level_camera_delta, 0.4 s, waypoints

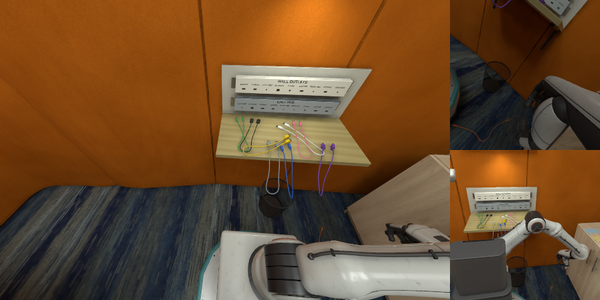R 715 741 122, -1 100 -1, -10 0 99, 14, tips 25 42 155, 25 92 157, 9 61 105, -14 57 93, -30 56 85. Base. Camera 1395, 0 74 67, 100 0 0

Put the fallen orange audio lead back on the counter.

R500606500500500500501t500500500i500500500m500500500r500500500l501500499 B500500500
